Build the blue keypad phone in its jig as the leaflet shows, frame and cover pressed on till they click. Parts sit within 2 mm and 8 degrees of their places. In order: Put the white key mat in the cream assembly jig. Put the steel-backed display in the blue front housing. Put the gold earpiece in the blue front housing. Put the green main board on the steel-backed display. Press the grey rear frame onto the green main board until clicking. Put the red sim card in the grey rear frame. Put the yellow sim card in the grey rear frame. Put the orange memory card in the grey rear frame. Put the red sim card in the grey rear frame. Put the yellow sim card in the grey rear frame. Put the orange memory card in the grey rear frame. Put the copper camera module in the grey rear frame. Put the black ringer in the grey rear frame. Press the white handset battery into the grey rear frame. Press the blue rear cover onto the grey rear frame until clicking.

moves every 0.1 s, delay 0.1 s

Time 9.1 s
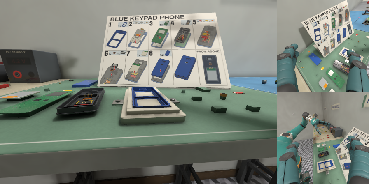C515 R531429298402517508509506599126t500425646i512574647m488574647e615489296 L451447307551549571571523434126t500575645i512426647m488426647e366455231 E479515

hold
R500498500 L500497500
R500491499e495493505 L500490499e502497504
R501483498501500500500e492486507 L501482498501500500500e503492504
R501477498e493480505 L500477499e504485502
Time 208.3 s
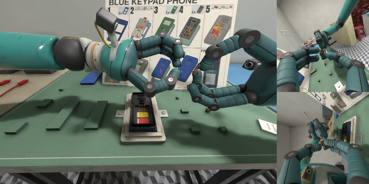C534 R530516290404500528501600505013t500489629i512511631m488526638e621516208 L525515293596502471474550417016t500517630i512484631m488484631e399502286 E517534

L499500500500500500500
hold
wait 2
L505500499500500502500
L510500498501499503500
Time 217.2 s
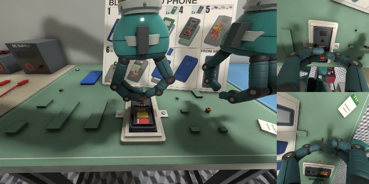C534 R553532296500600500522500402013t500485629i512514630m488514631e612456255 L508533296504600498600496501005t500513630i512494629m488487631e435453309 E517534

L499512500501509503500
L500508500
L500503500
L500501500500500500500
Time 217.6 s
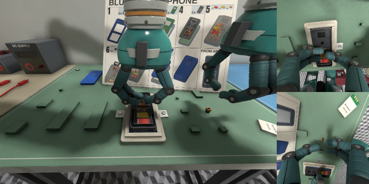C534 R553532297500600500522500403013t500485629i512514630m488514631e612455255 L508537296500600500599500488005t500513630i512494629m488487631e439454310 E517534

L500500500
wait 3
L501506500500499500500
L501511500500498500500
L501508500
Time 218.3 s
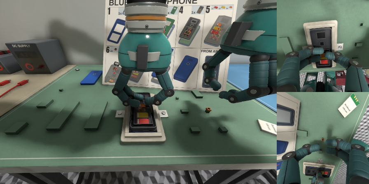C534 R553532297500600500522500403013t500485629i512514630m488514631e612455255 L508538296500600500599500489005t500513630i512494629m488487631e439455310 E517534

hold
L500500500
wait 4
L500500501
hold
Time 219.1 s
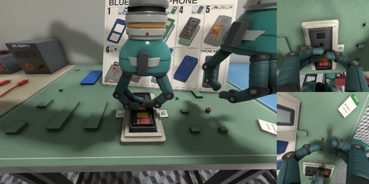C534 R553532297500600500522500403013t500485629i512514630m488514631e612455255 L508540296500600500599500490005t500513630i512494629m488487631e440457310 E517534

L499500501
hold
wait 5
L501500500
hold
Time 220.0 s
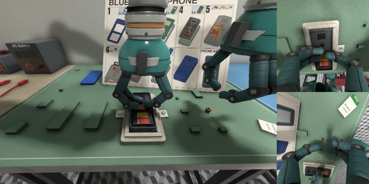C534 R553532297500600500522500403013t500485629i512514630m488514631e612455255 L508540296500600500599500490005t500513630i512494629m488487631e439457310 E517534

L501500500
Lt500496498m500504499
hold
hold
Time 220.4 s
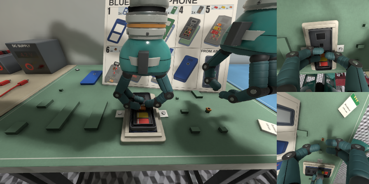C534 R553532296500600500522500403013t500485629i512514630m488514631e612455255 L508540296500600500599500490005t500513630i512494629m488487631e440457310 E517534

Li500501500m500506498
hold
hold
Lt500498499m500503498
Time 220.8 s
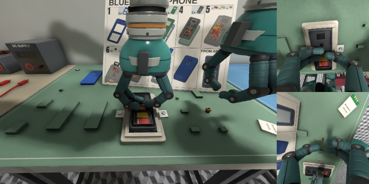C534 R553532296500600500522500403013t500485629i512514630m488514631e612455255 L508540296500600500599500490004t500512630i512495629m488487632e440457310 E517534

Lt500499500i500499500m500500499
Lt500502500i500498500m500498500
Lt500503500i500496500m500497500
Lt500506500i500493500m500495500
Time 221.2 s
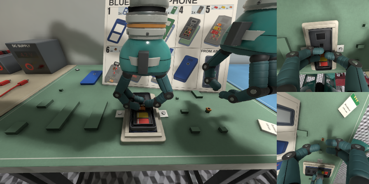C534 R553532297500600500522500403013t500485629i512514630m488514631e612455255 L508540296500600500599500490006t500513630i512494629m488486632e440457310 E517534

Lt500504500i500491501m500496499
Lm500498499
Lm500499499
Lm500501500
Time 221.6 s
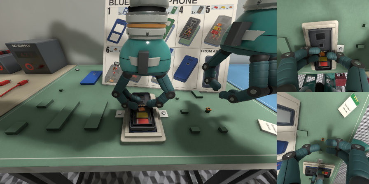C534 R553532297500600500522500403013t500485629i512514630m488514631e612455255 L508540296500600500599500490016t500517630i512486630m488482631e440457310 E517534

Lm500501500
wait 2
L500497500
L500493500
L500490500
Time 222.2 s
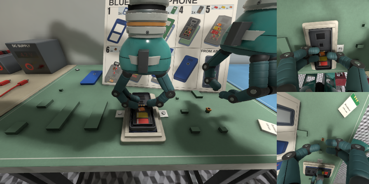C534 R553532297500600500522500403013t500485629i512514630m488514631e612455255 L508539296500600500599500490017t500518630i512484630m488483631e440456310 E517534

L500490500
L500494500
L500498500
hold
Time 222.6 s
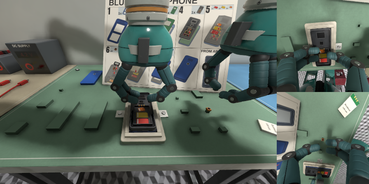C534 R553532297500600500522500403013t500485629i512514630m488514631e612455255 L508536296500600500599500490017t500518630i512484630m488483631e439454310 E517534

hold
L498493499500498500500t500508500i500491501m500492500
L493486498500496501500t500516501i500483502m500484501
L482487496500493502500t500518507i500476513m500477512
L472492494500489503500t500525515i500474515m500474515e480488496
L468497492500487504500t500528513i500474511m500474511
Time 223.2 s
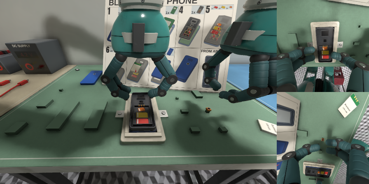C534 R553532297500600500522500403013t500485629i512514630m488514631e612455255 L506532295499600500600501494038t500528631i512473632m488473632e436451309 E517534

L469500492500488504500t500527508i500473505m500474505
L475502494500490503500t500524503i500475502m500476502
L482503496500493502500t500518500i500483500
L490502497i500492499m500491499
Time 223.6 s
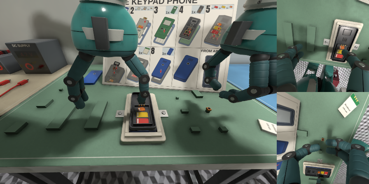C534 R553532297500600500522500403013t500485629i512514630m488514631e612455255 L492531292494600499599506514113t500564646i512434647m488435647e426448307 E517534

hold
hold
hold
hold
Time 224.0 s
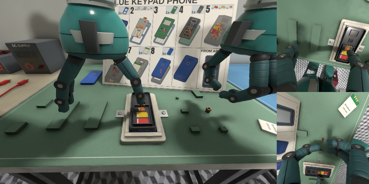C534 R553532297500600500522500403013t500485629i512514630m488514631e612455255 L489531291493600499598507516126t500575645i512426646m488426646e425448307 E517534

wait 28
L501506501
L501512501
L501512500
L501508500
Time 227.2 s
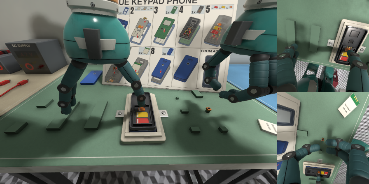C534 R553532297500600500522500403013t500485629i512514630m488514631e612455255 L489534291493600499598507516126t500575645i512426646m488426646e425450307 E517534

L500504500
hold
hold
hold
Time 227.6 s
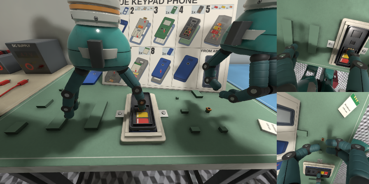C534 R553532297500600500522500403013t500485629i512514630m488514631e612455255 L490536291493600499598507516126t500575645i512426646m488426646e426452307 E517534

hold
L500501500
L500501501
L500501504500506500500
L499501509499513500500
L500501511499517501500
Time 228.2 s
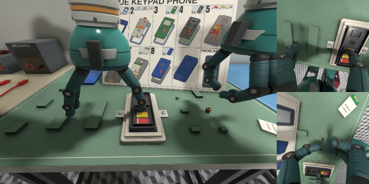C534 R553532297500600500522500403013t500485629i512514630m488514631e612455255 L489536292494600499599506510126t500575645i512426646m488426646e425452307 E517534

L500501510500516501500t500500501
L500501506500509500500
L500501501500503500500
hold
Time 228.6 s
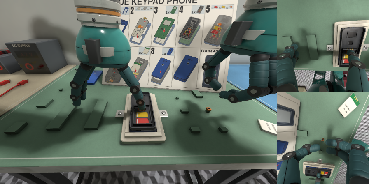C534 R553532296500600500522500403013t500485629i512514630m488514631e612455255 L489536296494600500599506492126t500575646i512426646m488426646e424452307 E517534

hold
hold
L500501501500502501500
L500501502500505501500
L501501502500506501500t500499499e504497500
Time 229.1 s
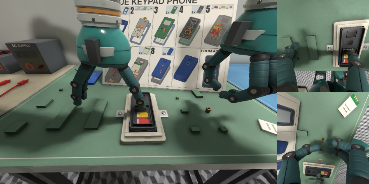C534 R553532296500600500522500403013t500485629i512514630m488514631e612455255 L489536296494600500599506489126t500575646i512426646m488426646e424452307 E517534

L501501502500505501500
hold
L500500500
L500494500
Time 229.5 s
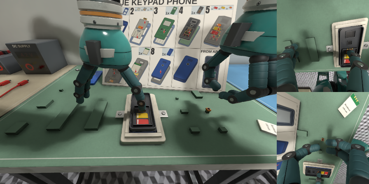C534 R553532296500600500522500403013t500485629i512514630m488514631e612456255 L490537297493600501598507483126t500575645i512426646m488426646e425451307 E517534

L500488500t500499501
L500485500
L500486500t500500501
L500492500
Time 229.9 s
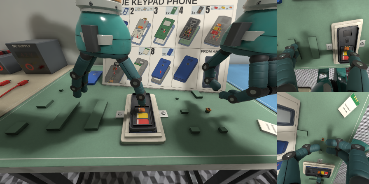C534 R553532296500600500522500403013t500485629i512514630m488514631e612456255 L490531297493600501598507483126t500575646i512426646m488426646e424449306 E517534

hold
hold
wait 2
L501508500
L502516500
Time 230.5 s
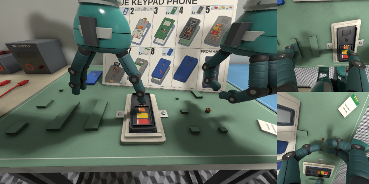C534 R553532296500600500522500403013t500485629i512514630m488514631e612456255 L490530297493600501598507483126t500575646i512426646m488426646e424448306 E517534

L502516501
L502510501500501500500
L501505501500503500500
L500502501500506500500
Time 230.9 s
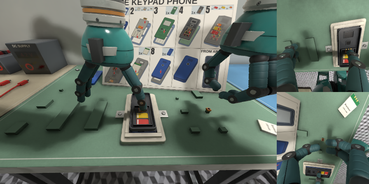C534 R553532296500600500522500403013t500485629i512514630m488514631e612456255 L490536297493600501598507482126t500575646i512426646m488426646e426452307 E517534

L500501501500507500500t500501499
L501501501500506500500
L501501501500504500500
L500500500
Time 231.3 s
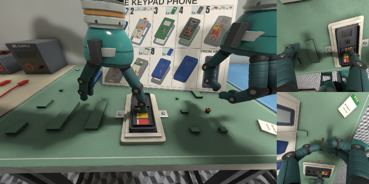C534 R553532296500600500522500403013t500485629i512514630m488514631e612456255 L491536298494600501596507474126t500575645i512426646m488426646e426452307 E517534

L500495500
L500490500
L500487500
L500488500e500489498
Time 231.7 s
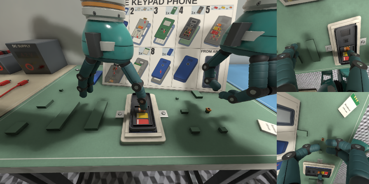C534 R553532296500600500522500403013t500485629i512514630m488514631e612456255 L491534298493600501596507473126t500576645i512426646m488426646e425451307 E517534

L500493500
hold
hold
hold
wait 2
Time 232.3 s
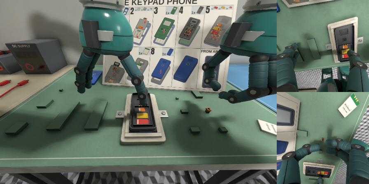C534 R553532296500600500522500403013t500485629i512514630m488514631e612456255 L491531298493600502596507473126t500576645i512426646m488426646e425448306 E517534

hold
L499504499500497497500
L498508499499494494500
L497509499498494493500
L498509498499495494500
L499509499499496495500
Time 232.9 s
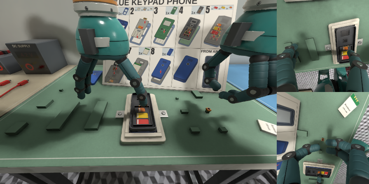C534 R553532297500600500522500403013t500485629i512514630m488514631e612456255 L490533298499600500598501478126t500576645i512426646m488426646e420450305 E517534

L500508499499497497500
L500507500
L500507500
L500505500
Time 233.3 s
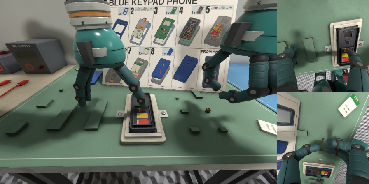C534 R553532296500600500522500403013t500485629i512514630m488514631e612456255 L490537297505600499599495484126t500576645i512426646m488426646e418453305 E517534

L500503500
hold
hold
Lt500499501
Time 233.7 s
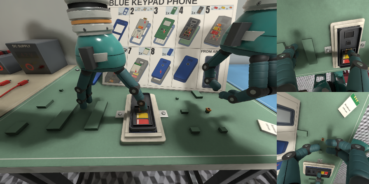C534 R553532296500600500522500403013t500485629i512514630m488514631e612456255 L490539297505600499598494483126t500576645i512426646m488426646e418454305 E517534

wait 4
Lt500498500
L500502500
L500502502500504500500
L500501504500507500500
L501501504500509501500t500498501
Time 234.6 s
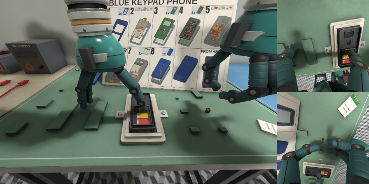C534 R553532296500600500522500403013t500485629i512514630m488514631e612456255 L490539297506600499598494483126t500575645i512426646m488426646e418454305 E517534

L501501504500509501500
hold
hold
L500501500500501501500
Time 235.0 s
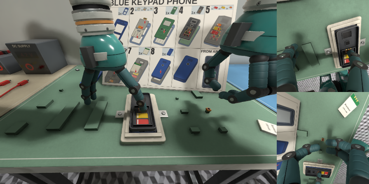C534 R553532296500600500522500403013t500485629i512514630m488514631e612456255 L490539299506600498596494471126t500575645i512426646m488426646e418454305 E517534

Lt500498501
Lt500498502
hold
hold
